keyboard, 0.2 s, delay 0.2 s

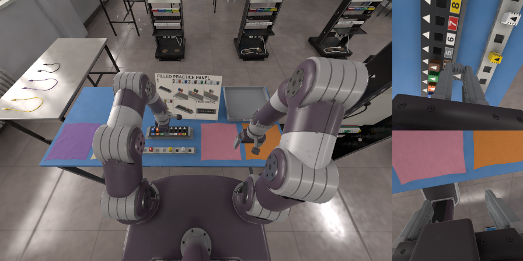R 246 653 307, 0 100 -1, 100 0 0, 94. L -177 759 449, -1 100 0, -1 0 -100, 21. Base. Camera 854, 0 85 52, 100 0 0

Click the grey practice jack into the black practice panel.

L> d3 f11 w14 x21
